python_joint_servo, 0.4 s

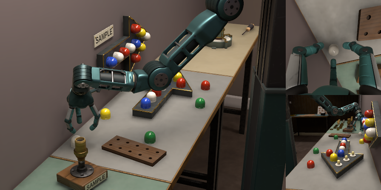R joints -20 40 64 -44 -101 -100, 586 94 74, 1 -6 -100, -34 94 -6, 60, tips 0 -38 153, 33 19 152, -34 20 153. Torso joints 694. Base. Camera 330 1646 887, 2 -91 -41, -100 -2 0
arm.servo_j([-0.346, 0.700, 1.120, -0.772, -1.755, -1.749])
arm.gripper.move(0.060)
arm.move_thumb(0.000, -0.038, 0.153)
arm.move_index(0.033, 0.019, 0.152)
arm.move_middle(-0.034, 0.020, 0.153)
torso.move(0.694)
base.move(0.000, 0.000, 0.000)

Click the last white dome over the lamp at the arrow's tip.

arm.servo_j([-0.365, 0.793, 0.907, -0.748, -1.679, -1.648])
arm.gripper.move(0.061)
arm.move_middle(-0.034, 0.019, 0.153)
